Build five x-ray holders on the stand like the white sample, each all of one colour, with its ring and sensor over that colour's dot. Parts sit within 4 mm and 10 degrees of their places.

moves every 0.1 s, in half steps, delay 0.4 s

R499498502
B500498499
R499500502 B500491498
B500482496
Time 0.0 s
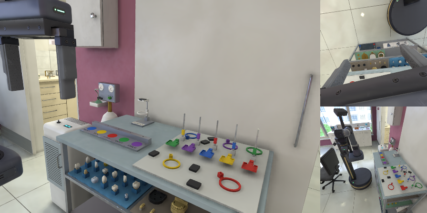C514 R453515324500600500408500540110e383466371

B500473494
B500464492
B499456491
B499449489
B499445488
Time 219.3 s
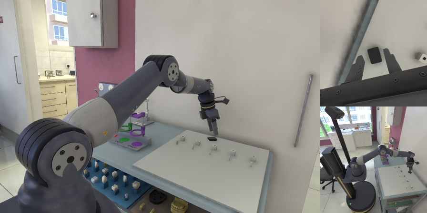C514 R571584470531595504512500401044e500508404

R497516497
R499504498
hold
hold
R500498497500500500460
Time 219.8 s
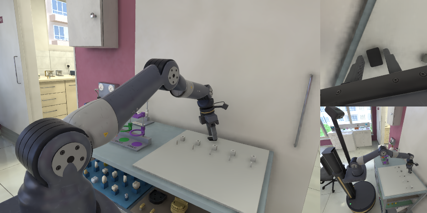C514 R570591471531595504512500401044e501511405

R500498497500500500460
R499498498500500500461
hold
R499496498
R500484497
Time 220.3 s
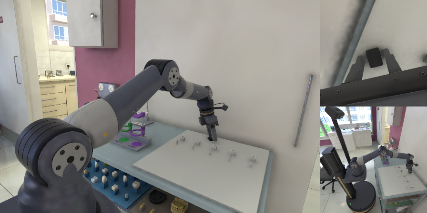C514 R570592471531595504512500401035e501512405

R497470497
R488452495
R474440491500504500500
R447436485502512499500
R422440480503518500500
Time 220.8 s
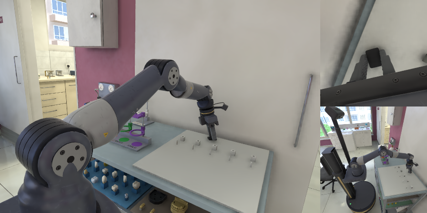C514 R570590471531595504512500401029e501510405

R405442476501520502500
R404448472501522502500
R401452472501524502500
R399454472501524502500
R399456472500526500500
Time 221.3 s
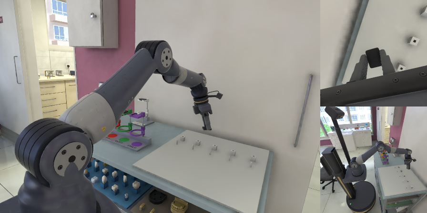C514 R559576468532595503505501400029e493496401

R399456472500526500500
R400460473501524502500
R396458471503526500500
R397460470503526500500
R396462471503524500500
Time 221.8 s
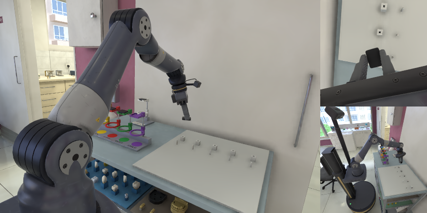C514 R532563461532595497482503402029e477478393

R396464471501524502500
R399468472500522500500
R400472473500520500500
R407482475500518500500
R429500479501512502500
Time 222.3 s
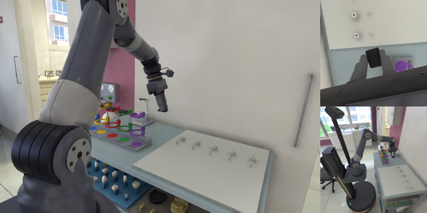C514 R504552454531595493460506408029e462467383

R454518487
R479526494
R495524497
R500514497
hold
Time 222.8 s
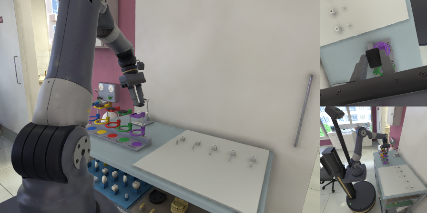C514 R478548447530595489445507417029e452463375

hold
hold
hold
hold
R502500499
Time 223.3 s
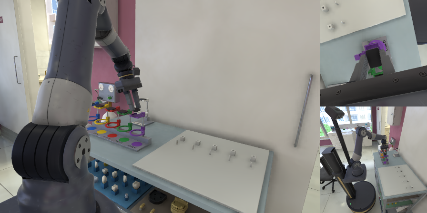C514 R477552447530595489445507417029e452463376

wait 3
R505500496
R509502495
R509506495
R506508495
R505510496
R503510497
R503510497
R503510497
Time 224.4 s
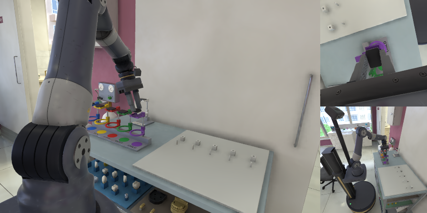C514 R478553447529595489445507417029e453463376

R502512499
R502512499
hold
hold
hold
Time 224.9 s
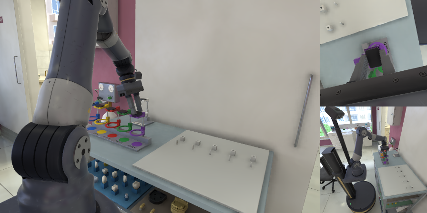C514 R479556446530595489445507417029e453464377

R500498497500500500515
hold
hold
hold
hold
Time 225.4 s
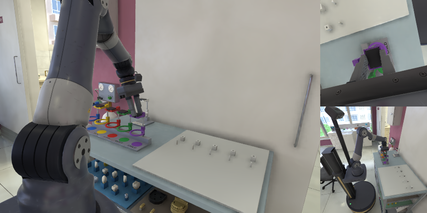C514 R479558446530595489445507417029e453464378

R502500499
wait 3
R500484497
R500466497
R500440497
R499420493
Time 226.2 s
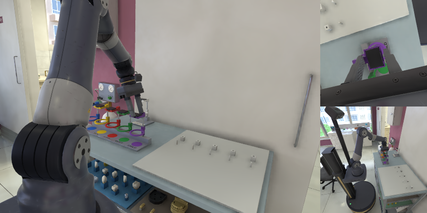C514 R479558446530595489445507417044e453464378

R496410480
R491412465
R486436451
R483460441
R486484451
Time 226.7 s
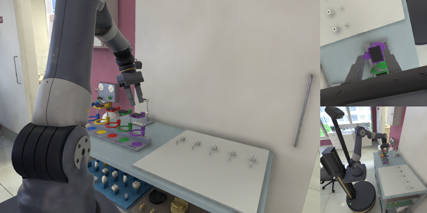C514 R478541445530595489445507417044e452461371

R492494467
R498498483
hold
R502500499
hold
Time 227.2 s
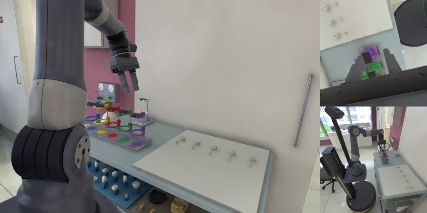C514 R475531433530595489445507417044e451457358

hold
hold
hold
hold
hold
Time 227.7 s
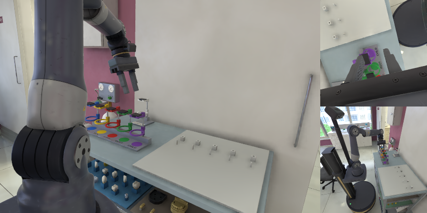C514 R475531432530595489445507417044e450457357

hold
hold
hold
hold
hold
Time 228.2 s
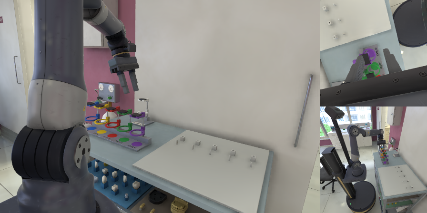C514 R475531432530595489445507417044e450457357

hold
hold
hold
hold
hold
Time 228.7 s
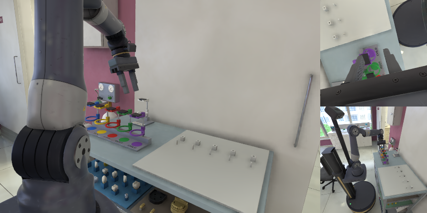C514 R475531432530595489445507417044e450457357

done
